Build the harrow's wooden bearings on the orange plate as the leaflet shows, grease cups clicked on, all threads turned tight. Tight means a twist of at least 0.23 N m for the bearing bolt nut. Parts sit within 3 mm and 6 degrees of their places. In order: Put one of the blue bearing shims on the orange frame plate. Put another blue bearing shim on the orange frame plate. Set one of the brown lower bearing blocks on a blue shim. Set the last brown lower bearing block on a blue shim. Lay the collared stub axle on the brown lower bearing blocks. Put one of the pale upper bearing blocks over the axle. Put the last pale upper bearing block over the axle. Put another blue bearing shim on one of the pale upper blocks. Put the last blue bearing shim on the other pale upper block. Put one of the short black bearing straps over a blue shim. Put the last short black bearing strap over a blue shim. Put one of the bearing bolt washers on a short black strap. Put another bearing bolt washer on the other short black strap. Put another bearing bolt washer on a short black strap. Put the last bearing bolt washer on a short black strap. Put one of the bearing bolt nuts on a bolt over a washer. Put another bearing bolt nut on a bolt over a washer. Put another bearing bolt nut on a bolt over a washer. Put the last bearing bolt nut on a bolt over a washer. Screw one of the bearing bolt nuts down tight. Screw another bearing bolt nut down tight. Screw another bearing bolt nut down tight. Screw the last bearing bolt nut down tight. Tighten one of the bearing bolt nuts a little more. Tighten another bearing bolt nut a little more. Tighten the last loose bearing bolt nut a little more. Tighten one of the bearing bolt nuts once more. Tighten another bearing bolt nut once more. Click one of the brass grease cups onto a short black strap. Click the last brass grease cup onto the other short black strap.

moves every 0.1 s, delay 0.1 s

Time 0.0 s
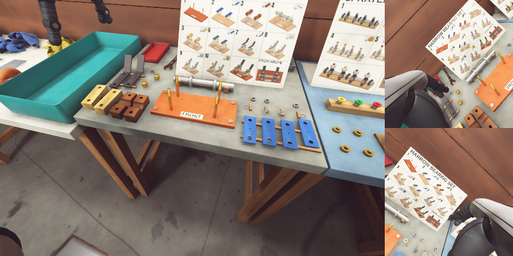C548 R536501329500600500536500593096t515488623i521606624m504606625e572486258 L447526336500600500464500407096t515512623i521394624m504394625e380518294

hold
R500498500 L500498500
R500493499e499500504 L500493499e502498503
R499486498e499498506 L499487498e502494503
R499481498501500500500e497492504 L499481498e502488502
R499477498e493488502 L499477499501500500500e503483502
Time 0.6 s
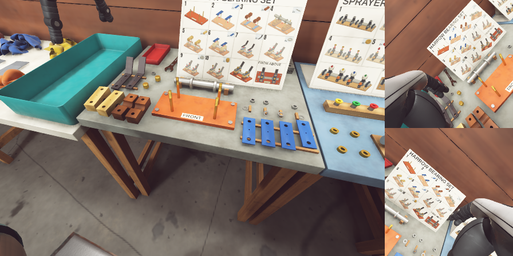C548 R536501330500600500536500593096t515488623i521606624m504606625e572490261 L447526337500600500464500407096t515512623i521394624m504394625e382521296

R500473499e489486502 L500473500e506482503
R500473500e489484500 L500474500e505481502
R499477500e491484499 L500477500e503481500
R500480500e493484499 L500479499e502481499
R500480500e493484498 L500479500e503481499
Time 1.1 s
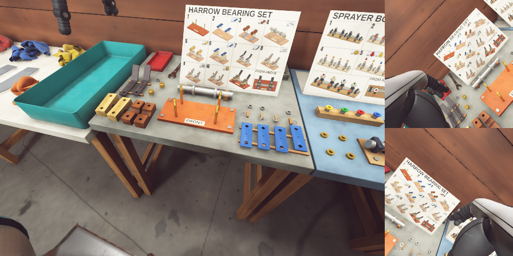C548 R538499335500600501536499593096t515488623i521606624m504606625e569493267 L449524342500600501464501407096t515512623i521394624m504394625e386523303

R500480500e493484498 L500480501e503482499
R500481500e494484498 L501482500e502483499
R500481501e493483498 L500481500e502483499
R500480501e492483498 L500479500e503482500
R500481501e493484498 L500481500e502482499
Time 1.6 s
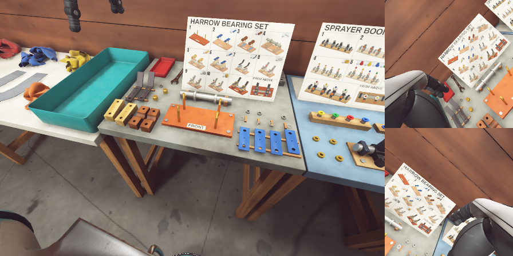C548 R540499340500600501536500593096t515488623i521606624m504606625e567496270 L451524347500600501465501406096t515512623i521394624m504394625e389524307

R500482500e494484498 L500482501e502483499
R500482500e493484498 L500482501e503484500
R500483501e493485499 L501483500e503485500
R501482501e492485499 L501482500e504485501
R501483501e493485499 L500483501e504486501
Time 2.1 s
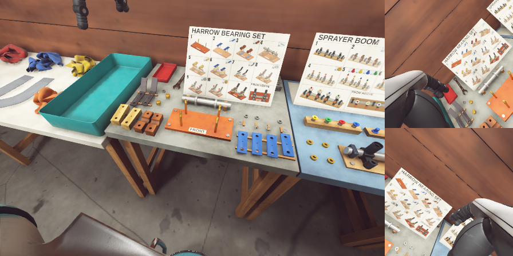C548 R541500344500600501536500593096t515488623i521606624m504606625e564497273 L452524350500600501464501407096t515512623i521394624m504394625e392525310

R500484501e493486499 L500484501499500500500e504487501
R500485501e494487500 L500485501e504488502
R500489501e497490502 L501488501e503490502
R501495501499500500500e499496503 Le502495501
R501499501e499500503
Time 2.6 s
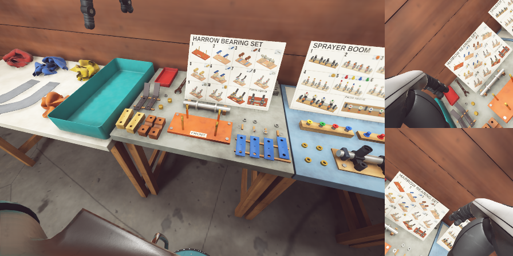C548 R543502347500600500536500593096t515488623i521606624m504606625e562500275 L453526354500600500465500407096t515512623i521394624m504394625e395528314

L500500501
hold
L500499500
hold
B503502501
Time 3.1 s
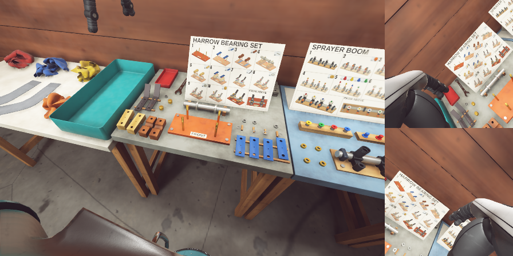C548 R543503348500600500536500593096t515488623i521606624m504606625e562501276 L454527354500600500465500407096t515512623i521394624m504394625e395529314

B512507504
B525513508
B536519512
B545524515
B550527517
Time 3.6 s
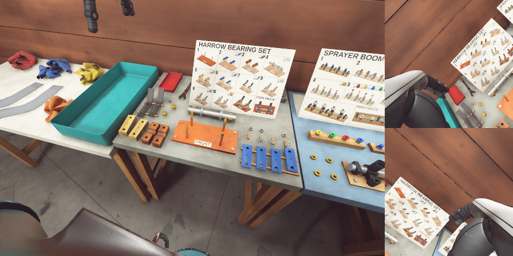C548 R543503348500600500536500593096t515488623i521606624m504606625e563501273 L454527354500600500465500406096t515512623i521394624m504394625e396529312

B553529518
B552529518
B549527517
B543523515
B535518512
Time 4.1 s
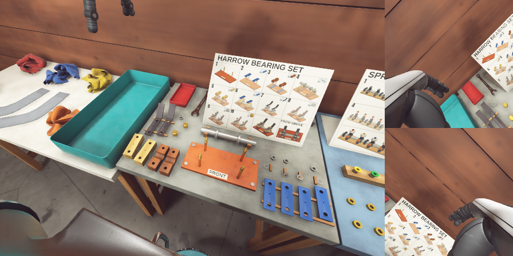C548 R543503347500600499536501593096t515488623i521606624m504606625e563501272 L454527354500600500465500407096t515512623i521394624m504394625e396529311

B524513508
B512507504
hold
hold
hold
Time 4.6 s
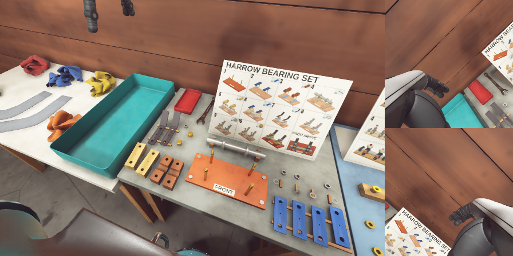C548 R543503347500600500536500593096t515488623i521606624m504606625e562501276 L454527354500600500465500407096t515512623i521394624m504394625e395529314

hold
hold
hold
hold
R502512493500495500500t500503501i500497501m500497500e523512502
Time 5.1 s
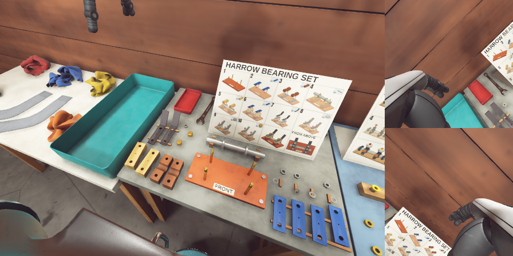C548 R543503348500600500536500593096t515488623i521606624m504606625e562501276 L454527354500600500465500407096t515512623i521394624m504394625e395529314

R505527487500489500500t500508501i500492501m500491500e547523501
R509541480500484500500t500512501i500489501m500488500e563526492
R510549474500481500500t500511500i500488500m500488500e565526484
R509555470499480501500t500511500i500489500m500488500e559535483
R508555470498479501500t500512500i500489500m500488500e550541483
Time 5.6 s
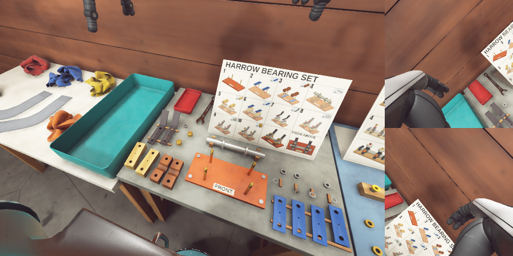C548 R546521338501600501512499599077t515501624i521592625m504593625e585511274 L454527354500600500464500407096t515512623i521394624m504394625e395529314

R509554472498479501500t500513500i500488500m500488500
R510554472499479500500t500512500i500489500m500488500
R509553472499479500500t500505500i500497500m500498500
R509553472499479501500t501519497i500488498m500494498
R509554472499480501500t500501500i500497500m500497500
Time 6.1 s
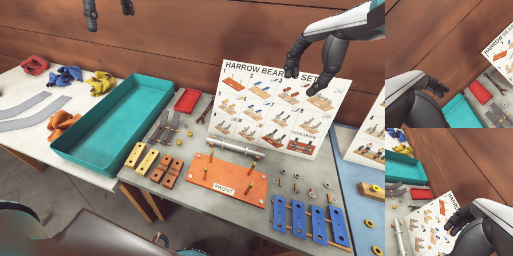C548 R551549323501600501474500597048t515516624i521578626m504579625e608533263 L454527354500600500464500407096t515512623i521394624m504394625e395529314

R509554472499480500500t500506499i500494499
R509553473499480500500t499494501i500503501
R508553474499480500500
R508553474500481500500
R509553474500481500500
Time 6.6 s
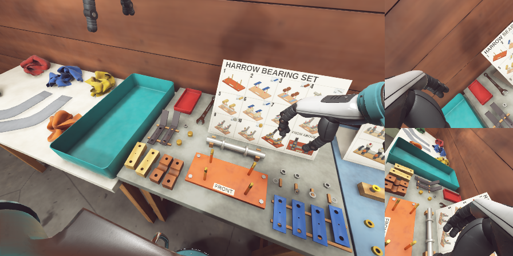C548 R555575310500600500444500583040t515520624i521574625m504575625e619552245 L454527354500600500464500407096t515512623i521394624m504394625e395528314

R509554474499481500500
R508554474499481501500
R509553474500481500500
R509552474500481500500
R508548476500482500500
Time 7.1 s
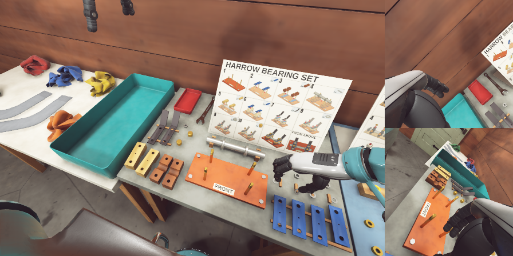C548 R560606295500600500417500556042t515518624i521575626m504575625e623563227 L454527354500600500464500407096t515512623i521394624m504394625e395528314

R507542480500485500500
R505531485500488500500
R503521489500492500500
R502511494500496499500
R501504498
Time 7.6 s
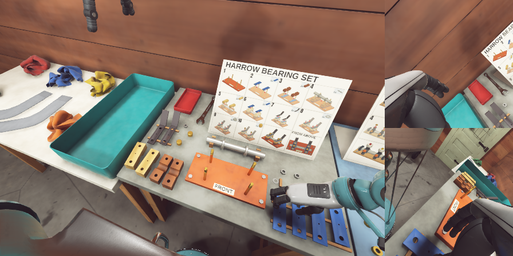C548 R563624286500600500407500536042t515518624i521575626m504575625e622567219 L454527354500600500465500407096t515512623i521394624m504394625e395528314

hold
hold
R499505500
R499511499
R499517498
R499520499
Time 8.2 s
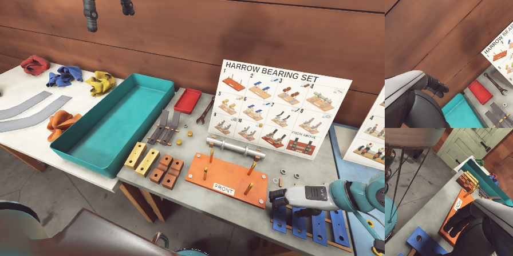C548 R563626286500600500406500535042t515518624i521575626m504575625e622568219 L454527354500600500465500407096t515512623i521394624m504394625e395528314

R500519500
R500517500500499500500
R500513500
R500509500
R500505500
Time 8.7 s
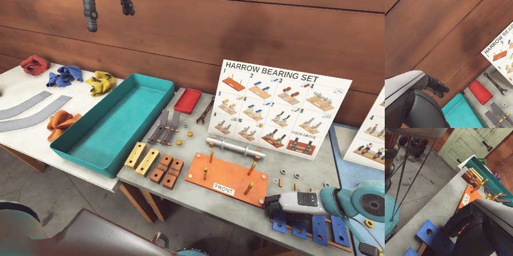C548 R563635285500600500406500535042t515518624i521575626m504575625e620572219 L454527354500600500465500407096t515512623i521394624m504394625e395528314

hold
hold
Rt500505500i500494500m500495500
hold
Rt500505500i500494500m500495500
Rt500504500i500499500m500495500
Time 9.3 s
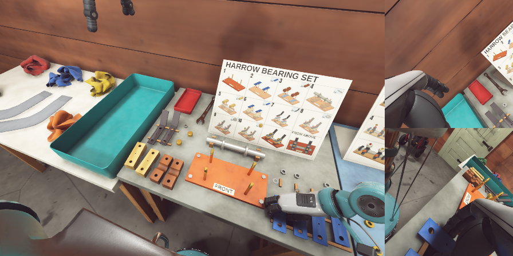C548 R563637285500600500406500535035t515521624i521571626m504572625e620573219 L454527354500600500465500407096t515512623i521394624m504394625e395528314

Ri500496499m500499499
Rt501511498i500492498m500497499
Rt502518496i499487497m500495498
Rt502520495i499487497m500494498
Rt502520494i499486496m500493498
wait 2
R499486500
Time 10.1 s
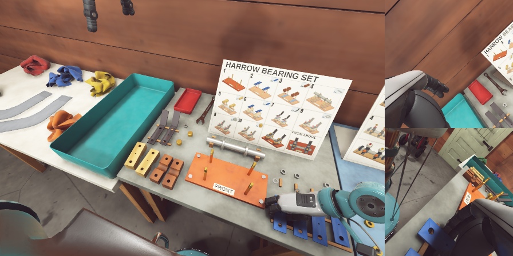C548 R563637285500600500406500535031t515524624i521569625m504569625e620573219 L454527354500600500465500407096t515512623i521394624m504394625e395528314

R497470501
R490458507
R482453513e501489520
R474452517
R469457520
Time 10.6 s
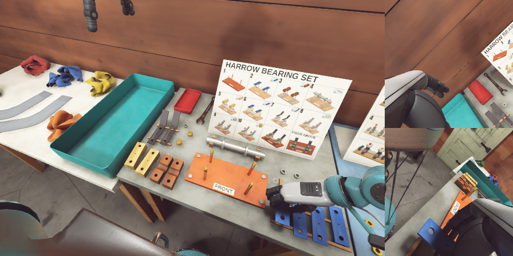C548 R560624287500600500406500535031t515523624i521569625m504569625e621569223 L454527354500600500465500407096t515512623i521394624m504394625e395528314

R462472525
R456487529500501501500
R452497531
R451501531
R451502532t501520495
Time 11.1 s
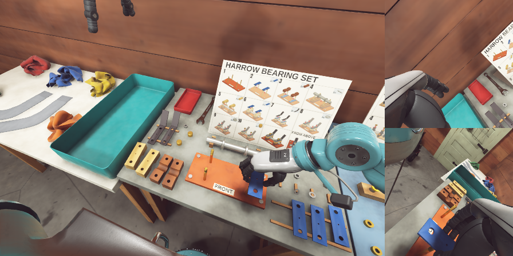C548 R538609302500600499406500535031t515523624i521569625m504569625e611571246 L454527354500600500465500406096t515512623i521394624m504394625e395529314

R453504531
R458505528
R463506524e468500526
R472507518e476499519
R482507512
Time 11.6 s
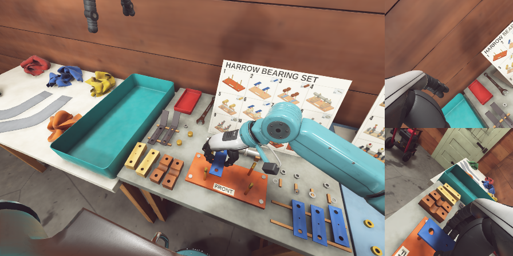C548 R514611317500600499406500535031t515523624i521569625m504569625e592574266 L454527354500600500465500406096t515512623i521394624m504394625e395529314

R492505507
hold
R499500500
hold
hold
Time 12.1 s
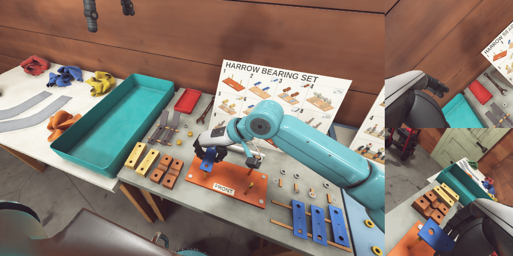C548 R509613320500600500406500535031t515523624i521569625m504569625e587574269 L454527354500600500465500407096t515512623i521394624m504394625e395529314

hold
R501501499
R501503499
R500505499
R500505500
